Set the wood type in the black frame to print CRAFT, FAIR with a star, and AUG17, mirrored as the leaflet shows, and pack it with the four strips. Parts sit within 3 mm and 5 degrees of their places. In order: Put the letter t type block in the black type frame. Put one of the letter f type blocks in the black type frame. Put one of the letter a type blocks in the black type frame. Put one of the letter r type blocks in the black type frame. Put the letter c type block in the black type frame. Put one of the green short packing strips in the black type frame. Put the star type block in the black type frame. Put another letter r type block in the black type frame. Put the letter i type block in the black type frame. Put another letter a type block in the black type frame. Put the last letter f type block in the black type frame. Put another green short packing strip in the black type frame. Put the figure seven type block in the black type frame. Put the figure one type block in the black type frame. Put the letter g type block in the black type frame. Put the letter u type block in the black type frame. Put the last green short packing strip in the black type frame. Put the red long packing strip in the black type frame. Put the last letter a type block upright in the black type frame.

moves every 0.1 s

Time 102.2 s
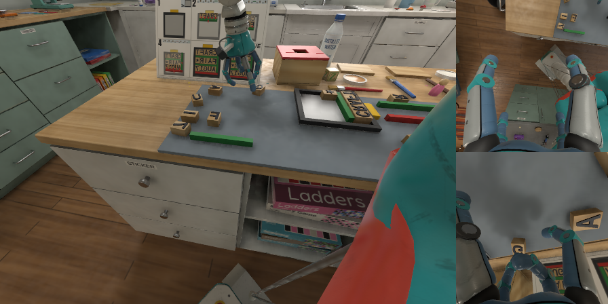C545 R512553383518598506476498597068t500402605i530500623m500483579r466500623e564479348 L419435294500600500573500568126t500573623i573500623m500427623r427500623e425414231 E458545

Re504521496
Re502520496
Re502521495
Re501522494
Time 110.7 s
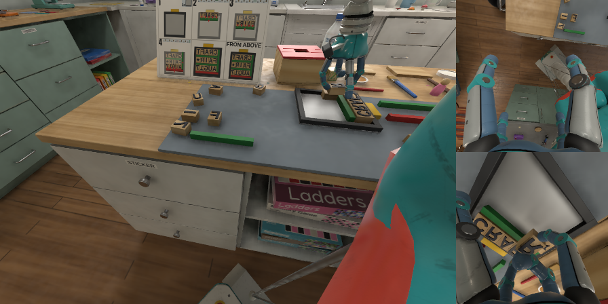C545 R578552370514599497519500598068t500402605i521500624m500483579r472500626e618476322 L419434294500600500573500568126t500573623i573500623m500427623r427500623e426415231 E458545

R498504501499500496500
R499508501
R501511500500500499500
R502512500
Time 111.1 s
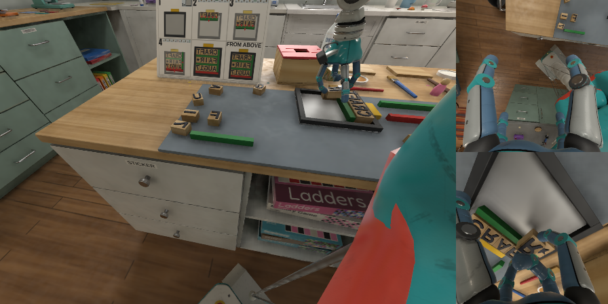C545 R578555370518598496519500598068t500402605i521500624m500483579r472500626e616480323 L419434294500600500573500568126t500573623i573500623m500427623r427500623e426415231 E458545

R502511499
R503508499
hold
R501500500
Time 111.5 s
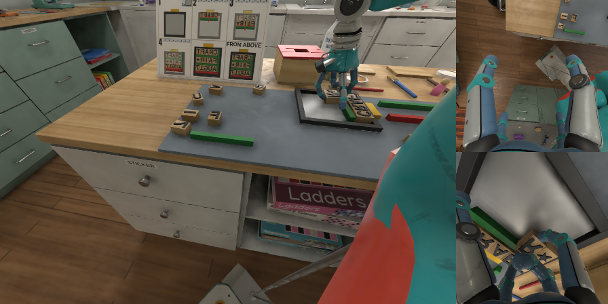C545 R579559370518598496519500598068t500402605i521500624m500483579r472500626e616482323 L419434294500600500573500568126t500573623i573500623m500427623r427500623e426415231 E458545

R501499502
R501499502
R501499501
hold
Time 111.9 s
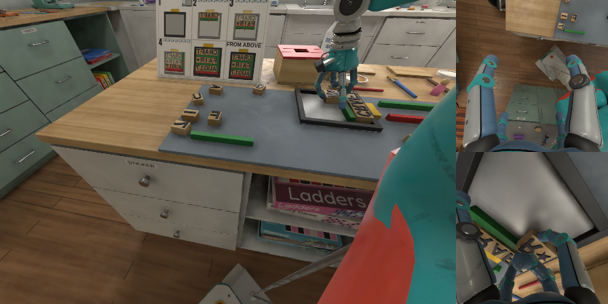C545 R579559371518598496519500598068t500402605i521500624m500483579r472500626e616482323 L419434294500600500573500568126t500573623i573500623m500427623r427500623e426415231 E458545

hold
Ri511500500r491500500
Ri510500499r487500500
Ri509500498r486500499
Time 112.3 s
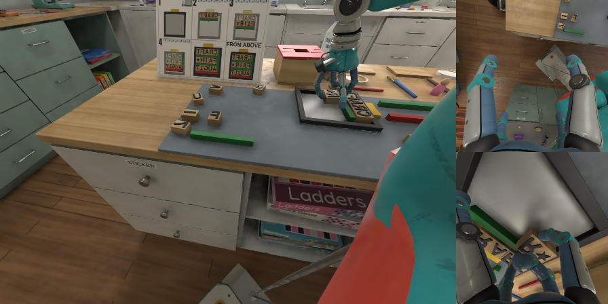C545 R579559371518598496519500598068t500402605i526500623m500483579r467500626e616482323 L419434295500600500573500568126t500573623i573500623m500427623r427500623e426415231 E458545

Ri508500499r493500499
Ri502500501r497500499
Ri500500501r501500499
Ri498500501r504500500
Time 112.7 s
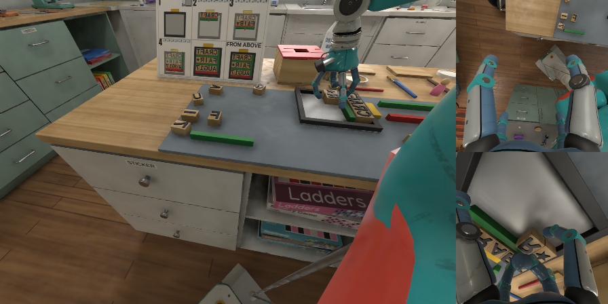C545 R579559371518598496519500598068t500402605i531500623m500483579r463500624e615482323 L419434294500600500573500568126t500573623i573500623m500427623r427500623e426415231 E458545

Rr507500501
Rr504500501
Rr501500499
Rr498500499
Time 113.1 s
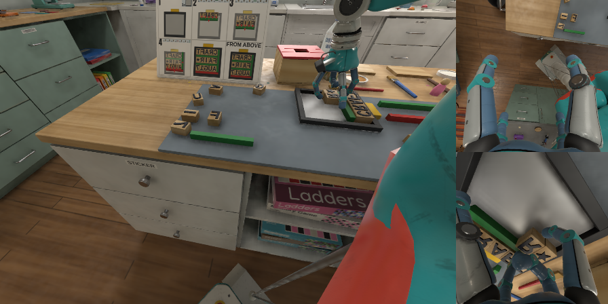C545 R579559371518598496519500598068t500402605i530500623m500483579r468500625e615482323 L419434294500600500573500568126t500573623i573500623m500427623r427500623e426415231 E458545

Rr498500499
Rr498500499
R500494500
R499489499500501500500
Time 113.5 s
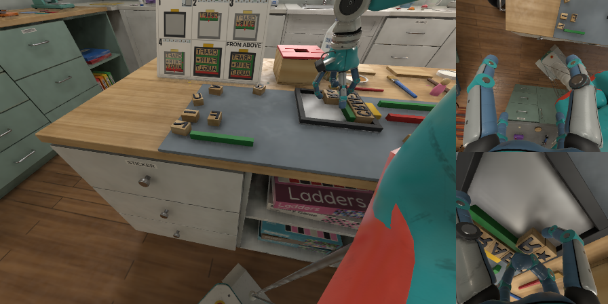C545 R579559371518598496519500598068t500402605i530500623m500483579r466500623e616482323 L419434295500600500573500568126t500573623i573500623m500427623r427500623e426415231 E458545

R494484498500505500500
R487482497500512501500
R471487494500525502500
R456493490501538502500
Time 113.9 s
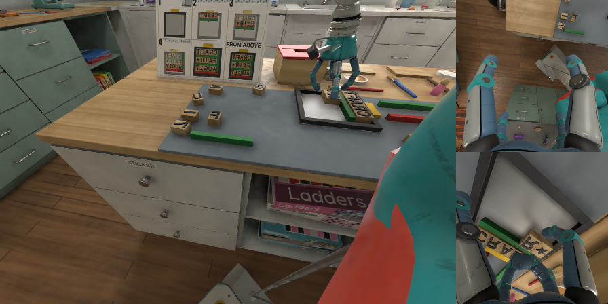C545 R572553370516599493539500592068t500402605i530500623m500483579r466500623e614481325 L419434294500600500573500568126t500573623i573500623m500427623r427500623e426415231 E458545

R448497488501546502500e479530510
R445498487502549502500e476531510
R444499487502550501500e474530509
R444499487502550501500e472530508
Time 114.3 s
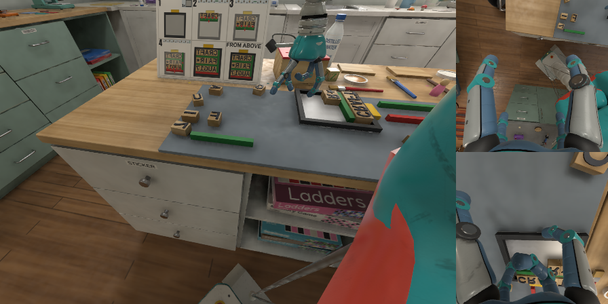C545 R547553364505599488590500543068t500402605i530500623m500483579r466500623e604495329 L419435294500600500573500568126t500573623i573500623m500427623r427500623e426415231 E458545

R443498487503550500500e469529507
R443498486503551500500e465529506
R443499486503551499500e461528505
R443499486503551499500e456527503
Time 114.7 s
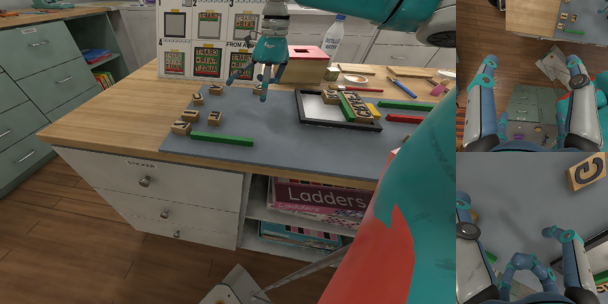C545 R522553358497600492595500468068t500402605i530500623m500483579r466500623e588507332 L419435294500600500573500568126t500573623i573500623m500427623r427500623e426415231 E458545

R443498487503550498500e452522503
R443498486502550498500e452506509
R443499486501551497500e453494513
R445499487501550497500e449495509
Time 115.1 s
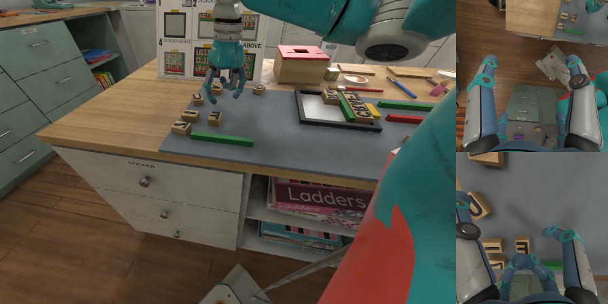C545 R496553353497600498545500411068t500402605i530500623m500483579r466500623e566511336 L419435294500600500573500568126t500573623i573500623m500427623r427500623e426415231 E458545

R448498487501546498500e449496504
R454498489501541498500e453498498
R470498492500528498500
R485499495500514499500
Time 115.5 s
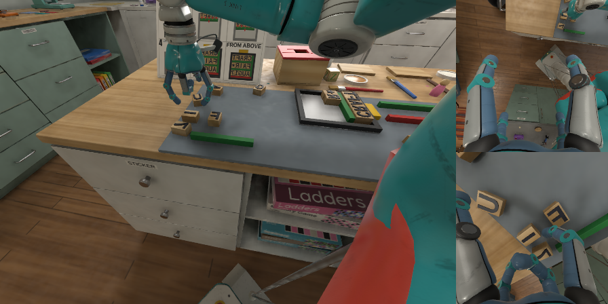C545 R477553348500600500489500401068t500402605i530500623m500483579r466500623e547511335 L419435294500600500573500568126t500573623i573500623m500427623r427500623e426415231 E458545

R495499498500506500500
hold
hold
hold
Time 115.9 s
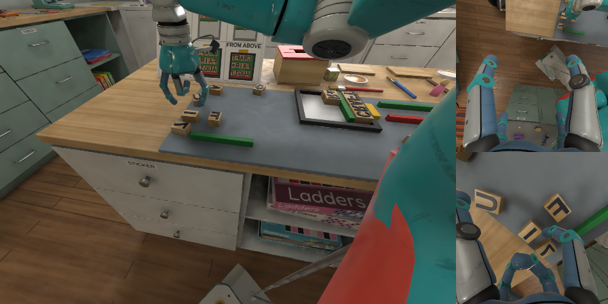C545 R475553348501600500483500401068t500402605i530500623m500483579r466500623e545511335 L419435294500600500573500568126t500573623i573500623m500427623r427500623e426415231 E458545

hold
R500500501
R500503502
R500508501501501500500
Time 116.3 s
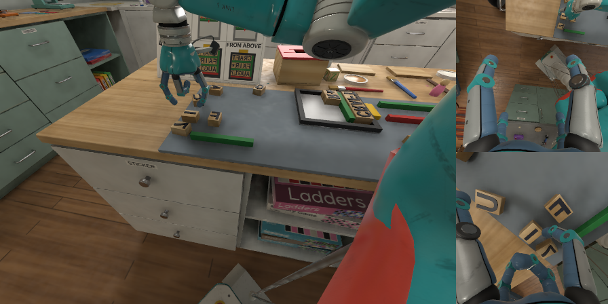C545 R475554348500600500483500401068t500402605i530500623m500483579r466500623e545511335 L419435294500600500573500568126t500573623i573500623m500427623r427500623e426415231 E458545

R501513501
R500515500
R500514499
R500510499
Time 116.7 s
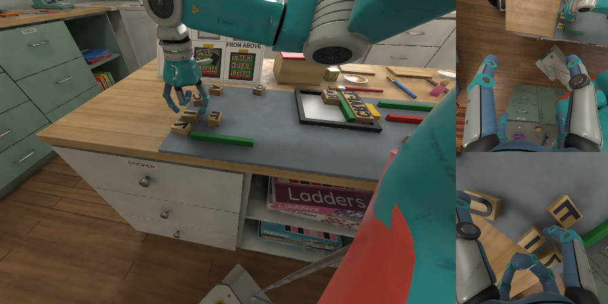C545 R475561349501600501482501402068t500402605i530500623m500483579r466500623e545513333 L419435294500600500573500568126t500573623i573500623m500427623r427500623e426415231 E458545

R501505499
hold
hold
hold
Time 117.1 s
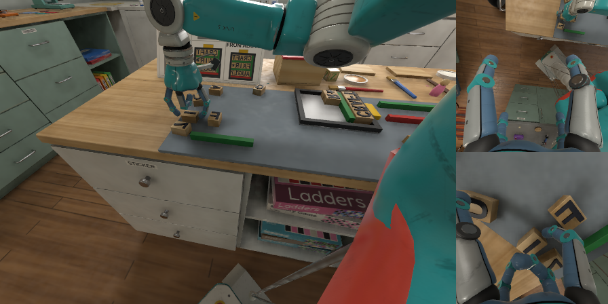C545 R475562348501600501483501402068t500402605i530500623m500483579r466500623e545514333 L419435294500600500573500568126t500573623i573500623m500427623r427500623e426415231 E458545

hold
Ri491500500r509500500
Ri490500500r512500500
Rr512500500
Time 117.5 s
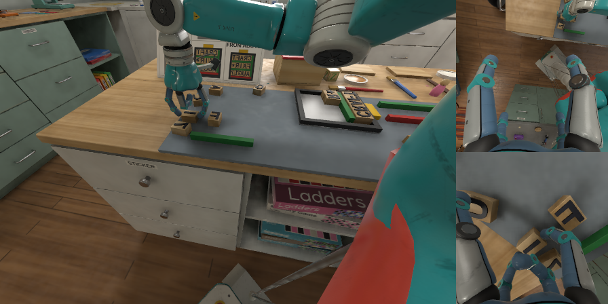C545 R475562348500600501483501402068t500402605i525500624m500483579r471500623e545514333 L419435294500600500573500568126t500573623i573500623m500427623r427500623e426415231 E458545

hold
Ri493500498r511500498
Ri490500497r514500497
Ri486500496
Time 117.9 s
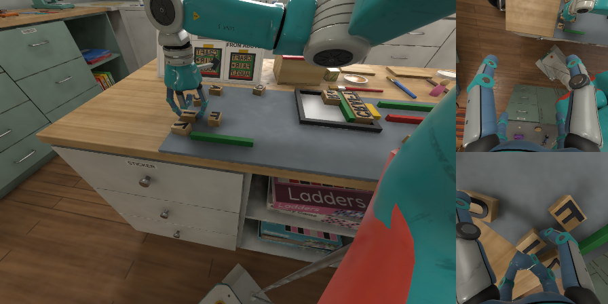C545 R475562348500600501483501402068t500402605i524500624m500483579r474500625e545514333 L419435294500600500573500568126t500573623i573500623m500427623r427500623e426415231 E458545

Ri483500494
Ri482500492
Ri481500492
hold
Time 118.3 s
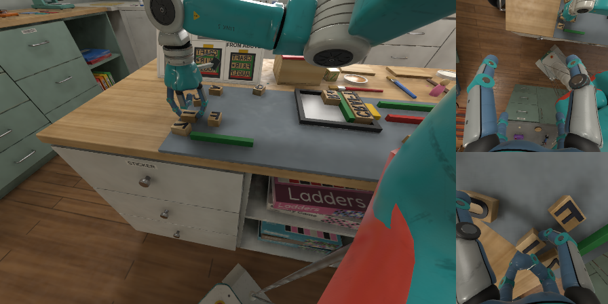C545 R475562349500600501483501402068t500402605i522500624m500483579r473500626e545514333 L419435294500600500573500568126t500573623i573500623m500427623r427500623e425415231 E458545

hold
R500495500
R500490500
R500481499
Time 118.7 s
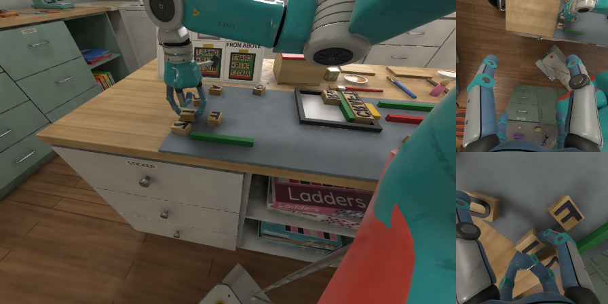C545 R475560349500600501482501402068t500402605i521500624m500483579r472500626e545513333 L419435295500600500573500568126t500573623i573500623m500427623r427500623e426415231 E458545

R502475499
R508480501e507491508
R518490502e517490509
R533496504499500499500e530493508
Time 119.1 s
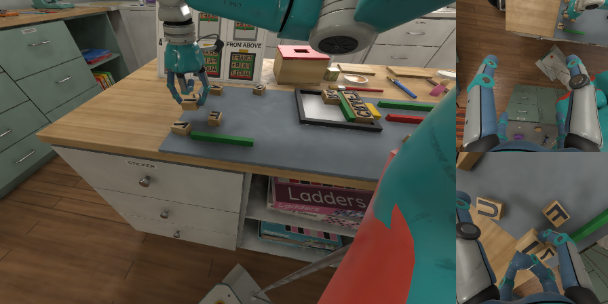C545 R479553349500600501482501402068t500402605i521500624m500483579r472500626e549509337 L419435295500600500573500568126t500573623i573500623m500427623r427500623e426414231 E458545

R546498506499500498500e541497504
R553499507500500498500
R556498507500500498500
R557499507499500498500
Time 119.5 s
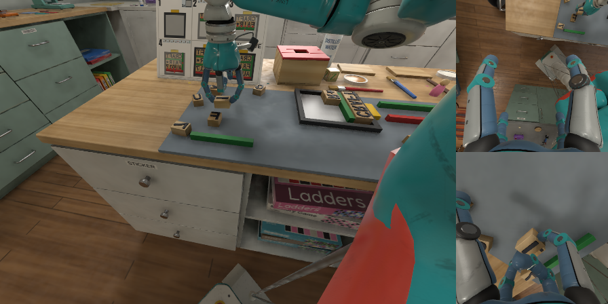C545 R501552351503600501481501402068t500402605i521500624m500483579r472500626e569507336 L418434294500600500574500567126t500573623i573500623m500427623r427500623e424414230 E458545

R557499507499501498500
R557499507499501497500
R556499507
R556499507500500498500
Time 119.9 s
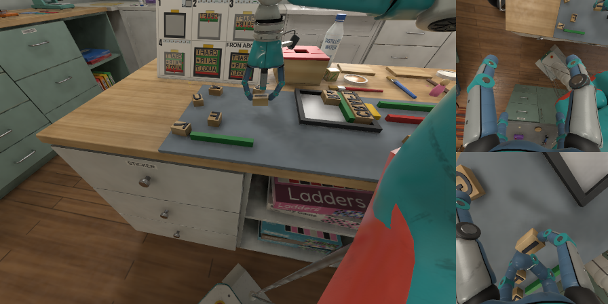C545 R526553356506600499482500402068t500402605i521500624m500483579r472500626e592500334 L419435294500600500573500568126t500573623i573500623m500427623r427500623e425415231 E458545

R557499507499500497500
R557499508499500497500
R557499508500501498500
R557499507500501498500
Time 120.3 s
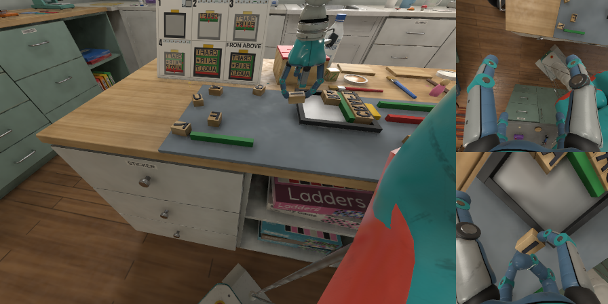C545 R551553359510599499481500402068t500402605i521500624m500483579r472500626e609488327 L419435294500600500573500568126t500573623i573500623m500427623r427500623e425415231 E458545

R556499507499500497500e527472482
R550499507
R544499506500501498500
R530499503
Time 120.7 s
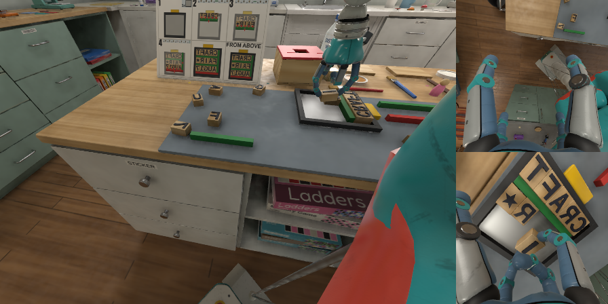C545 R574553363513599498481500402068t500402605i521500624m500483579r472500626e619475320 L419435294500600500573500568126t500573623i573500623m500427623r427500623e426415231 E458545

R515499501
R505499500
R502499500
hold
